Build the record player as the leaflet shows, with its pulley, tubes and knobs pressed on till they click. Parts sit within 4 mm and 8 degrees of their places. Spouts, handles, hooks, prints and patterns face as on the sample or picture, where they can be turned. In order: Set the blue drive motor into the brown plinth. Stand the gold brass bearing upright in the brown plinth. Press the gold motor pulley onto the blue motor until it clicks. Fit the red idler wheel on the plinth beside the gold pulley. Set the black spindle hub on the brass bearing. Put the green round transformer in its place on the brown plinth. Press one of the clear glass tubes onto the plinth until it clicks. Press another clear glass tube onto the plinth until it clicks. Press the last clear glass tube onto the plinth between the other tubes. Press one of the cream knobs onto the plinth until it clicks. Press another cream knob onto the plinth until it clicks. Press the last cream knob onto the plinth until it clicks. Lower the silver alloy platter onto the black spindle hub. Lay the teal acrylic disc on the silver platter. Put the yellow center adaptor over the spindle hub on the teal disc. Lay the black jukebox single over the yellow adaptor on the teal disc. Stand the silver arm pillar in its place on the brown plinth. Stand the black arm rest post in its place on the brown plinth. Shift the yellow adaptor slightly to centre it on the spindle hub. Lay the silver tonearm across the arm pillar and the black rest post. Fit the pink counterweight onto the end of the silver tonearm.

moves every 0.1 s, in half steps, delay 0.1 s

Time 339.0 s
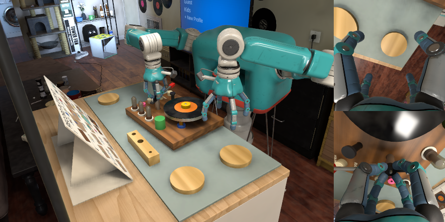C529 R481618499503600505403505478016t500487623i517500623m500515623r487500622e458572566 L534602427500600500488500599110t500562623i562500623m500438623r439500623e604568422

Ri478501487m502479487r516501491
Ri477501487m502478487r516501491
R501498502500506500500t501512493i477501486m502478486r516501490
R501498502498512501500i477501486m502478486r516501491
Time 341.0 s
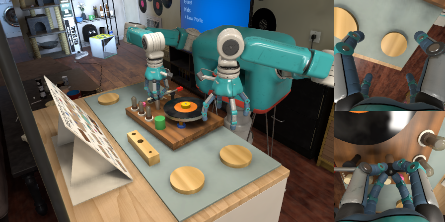C529 R481618499499600499401499514015t500487622i517500623m500515623r487500622e458570568 L534602427500600500488500599110t500562623i562500623m500438623r439500623e604568422

Rt501510495i477503486m504476485r515503492
Rt501511494i476503485m504476484r515503491
Rt501511494i476503485m504476484r515503491
Rt501511494i475503484m504476484r516503491
Rt501512494i475503484m505475484r516503491
R504498502498500504500t501512493i474503483m505475483r517503490
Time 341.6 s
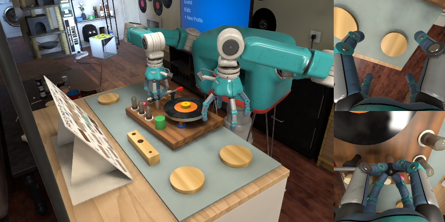C529 R481618499499600499401499514015t500487623i517500623m500515623r487500622e458570568 L534602427500600500488500599110t500562623i562500623m500438623r439500623e604568422

R504498502496500505500t501509495i480502488m502480488r513502493
R502498503t500503499i493501497m501493497r504501498
Rt500499500i501500500m500501500r499500500
Rt500498500i502500500m500502500r498500500
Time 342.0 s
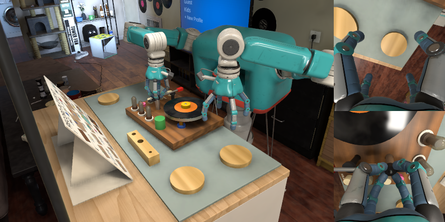C529 R482618500497600497401497514017t500485623i518500623m500516623r486500623e457570569 L534602427500600500488500599110t500562623i562500623m500438623r439500623e604568422

Rt500497500i503500500m500503500r497500500
Rt500496500i504500500m500504500r496500500
Rt500495500i504500500m500504500r494500500
Ri501500500
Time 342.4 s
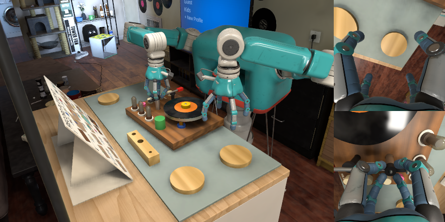C529 R482619500497600498401497514026t500481623i522500623m500520623r482500622e457570569 L534602427500600500488500599110t500562623i562500623m500438623r439500623e604568422

hold
Rt500499500r498500501
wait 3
R500490500
R500480500502500499500
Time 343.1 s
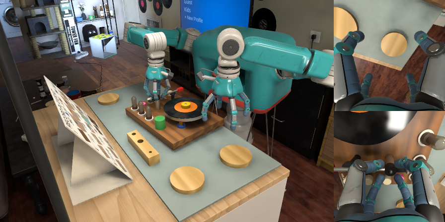C529 R481618500497600498401497514029t500479623i521500623m500522623r478500623e457570569 L534602427500600500488500599110t500562623i562500623m500438623r439500623e604568422

R503470501502500496500
R503468501504500495500
R501476502
hold
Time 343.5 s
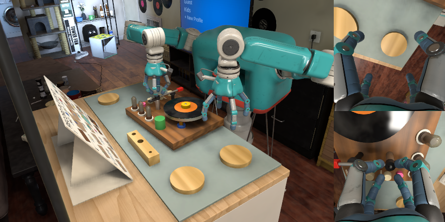C529 R481613500499600500401499514029t500479623i521500623m500522623r478500623e458567568 L534602427500600500488500599110t500562623i562500623m500438623r439500623e604568422

hold
hold
R498488501
R491480505
R472486516500502500500
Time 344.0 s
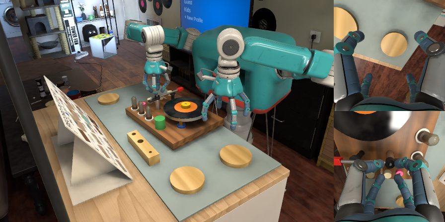C529 R481612500499600500401499513029t500479623i521500623m500522623r478500623e459567568 L534602427500600500488500599110t500562623i562500623m500438623r439500623e604568422

R450502526500504500500
R437526531500504500500
R439542530500504500500e477524541
R457550522500504500500e483522530
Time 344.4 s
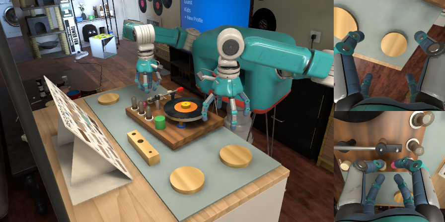C529 R472613504500600500401500516029t500479623i521500623m500522623r478500623e455569575 L534602427500600500488500599110t500562623i562500623m500438623r439500623e604568422

R479550512
R494538506
R499522503500500500500
R501508502
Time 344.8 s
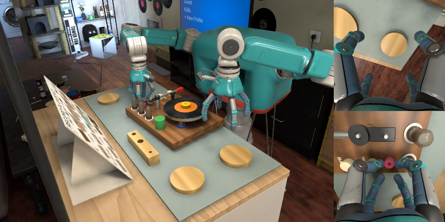C529 R465624507500600500401500517029t500479623i521500623m500522623r478500623e452573579 L534602427500600500488500599110t500562623i562500623m500438623r439500623e604568422

hold
hold
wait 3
R500496500
hold
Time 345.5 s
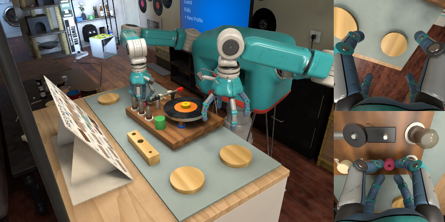C529 R465625507500600500401500517029t500479623i521500623m500522623r478500623e452574579 L534602427500600500488500599110t500562623i562500623m500438623r439500623e604568422

hold
hold
R503508501
R504520502
R502522503
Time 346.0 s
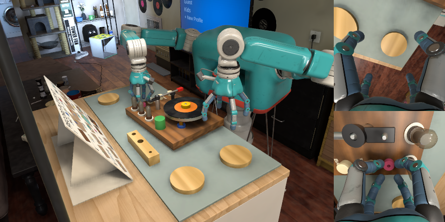C529 R465626507500600500401500517029t500479623i521500623m500522623r478500623e452575579 L534602427500600500488500599110t500562623i562500623m500438623r439500623e604568422

R501516502
R502508499
hold
R501498502
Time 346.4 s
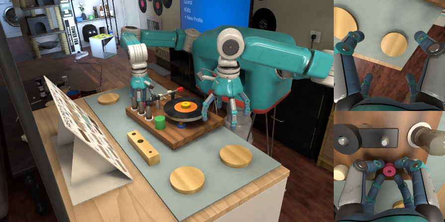C529 R465630507500600500401500517029t500479623i521500623m500522623r478500623e452577579 L534602427500600500488500599110t500562623i562500623m500438623r439500623e604568422

Rt500504500i496500500m500496500r505500500
Ri495500500m500495500
Rt500505500i495500500m500495500r506500500
Rt500505500i495500500m500495500r506500500
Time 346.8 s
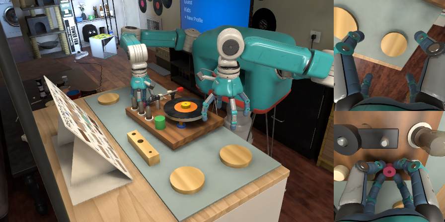C529 R465630507500600500401500517022t500483623i518500623m500518623r483500624e452577579 L534602427500600500488500599110t500562623i562500623m500438623r439500623e604568422

Rt500505500i494500500m500494500r506500500
Rt500502499i495500498m500495498r505500498
Rt500506496i489500494m500489494r511500494
Rt500510494i484500490m500483490r517500490
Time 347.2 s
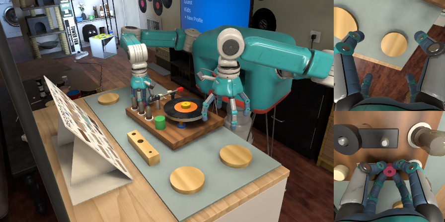C529 R465630507500600500401500517018t500484623i516500624m500516624r484500624e452577579 L534602427500600500488500599110t500562623i562500623m500438623r439500623e604568422

Rt500511494i484500491r517500490
hold
Rt500510495
hold
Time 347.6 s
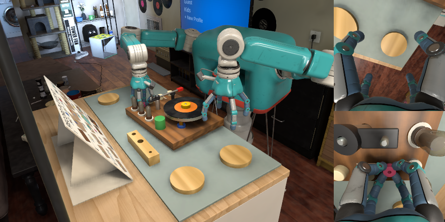C529 R465630507500600500401500517017t500485623i515500623m500515623r485500623e452577579 L534602427500600500488500599110t500562623i562500623m500438623r439500623e604568422

hold
R501486502
R503470501
R507446496
R510426490
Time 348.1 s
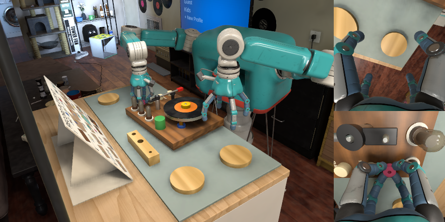C529 R466624507500600500402500517017t500485623i515500623m500515623r485500623e452574579 L534602427500600500488500599110t500562623i562500623m500438623r439500623e604568422

R521418477
R530422464
R535438460
R533460461
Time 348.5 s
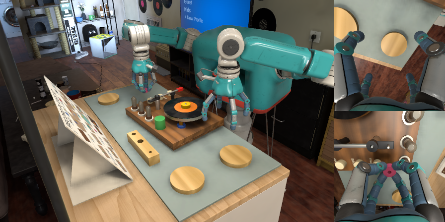C529 R470610501500600500402500517017t500485623i515500623m500515623r485500623e456568573 L534602427500600500488500599110t500562623i562500623m500438623r439500623e604568422

R526492469
R518516478
R508524491
R503518498
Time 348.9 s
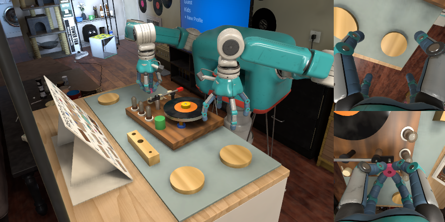C529 R475610495500600500402500517017t500485623i515500623m500515623r485500623e460567565 L534602427500600500488500599110t500562623i562500623m500438623r439500623e604568422

R501508502
hold
hold
hold
R501500502
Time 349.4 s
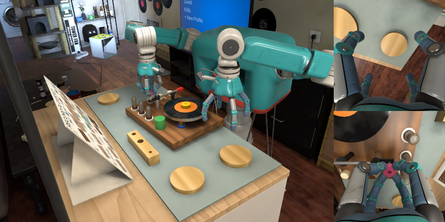C529 R475612495500600500402500517017t500485623i515500623m500515623r485500623e460568565 L534602427500600500488500599110t500562623i562500623m500438623r439500623e604568422

R501502502
R501504502
R503506501
R503508501
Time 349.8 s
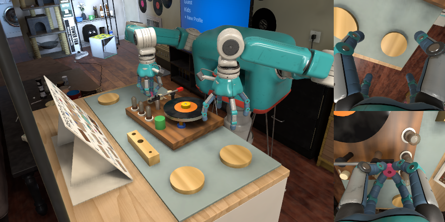C529 R475613495500600500402500517017t500485623i515500623m500515623r485500623e459569566 L534602427500600500488500599110t500562623i562500623m500438623r439500623e604568422

R501508502
R501506502
R500506500
R502506499
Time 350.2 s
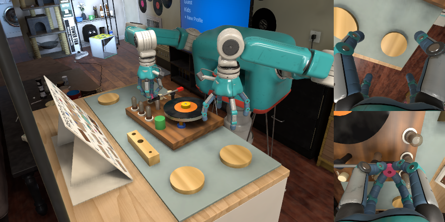C529 R475616495500600500401500517017t500485623i515500623m500515623r485500623e459570566 L534602427500600500488500599110t500562623i562500623m500438623r439500623e604568422

R503508501
R501508502
R501508502
R501504502
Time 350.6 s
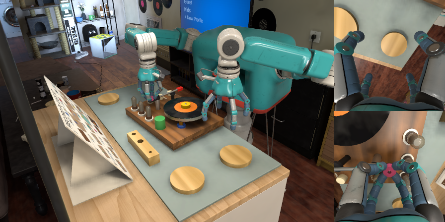C529 R475617495500600500401500517017t500485623i515500623m500515623r485500623e459571566 L534602427500600500488500599110t500562623i562500623m500438623r439500623e604568422

hold
hold
hold
R501496502t500507496i488499494m500488494r512499494
Rt500503499i496500498m500496498r504500498
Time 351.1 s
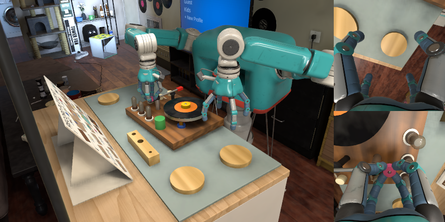C529 R475618495500600500401500517017t500485622i515500623m500515623r485500623e459571566 L534602427500600500488500599110t500562623i562500623m500438623r439500623e604568422

Rt500499500i501500500m500501500r499500500
Rt500498500i502500500m500502500r498500500
Rt500497500i503500500m500503500r497500500
Rt500496500i503500500m500503500r497500500
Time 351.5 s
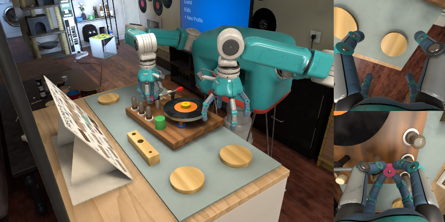C529 R475618495500600500401500517022t500482623i518500623m500518623r483500623e459571566 L534602427500600500488500599110t500562623i562500623m500438623r439500623e604568422

Rt500497500i503500500m500503500
Rr497500500
Rt500499500i502500500m500502500
hold
R501494502
R501482502t500499500
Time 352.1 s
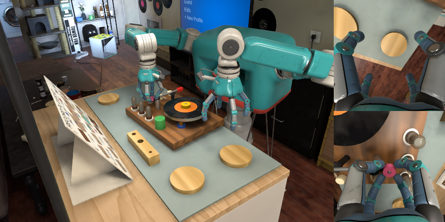C529 R475618495500600500401500517029t500479623i521500623m500521623r479500623e459571566 L534602427500600500488500599110t500562623i562500623m500438623r439500623e604568422

R501466502t500495500i504500500m500504500r496500500
R501444506t500487500i513500500m500513500r487500500
R498428517t500480500i520500500m500520500r480500500
R490438547t500476500i525500500m500525500r474500500e492466539
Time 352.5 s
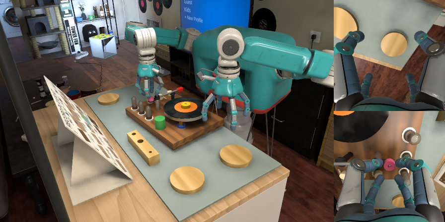C529 R475611495500600500402500517039t500473623i526500623m500525623r475500623e460568566 L534602427500600500488500599110t500562623i562500623m500438623r439500623e604568422

R482460574t500474500i527500500m500527500r473500500e478476570
R476482592t500480500i522500500m500522500r478500500
R476492599i514500499m500514499r486500499
R475496602
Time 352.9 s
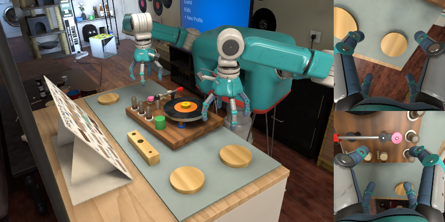C529 R470602512500600500402500517103t500441623i558500624m500558624r442500624e454563585 L534602427500600500488500599110t500562623i562500623m500438623r439500623e604568422

R476496603
R476496603
R475496602
R476498599e509500601
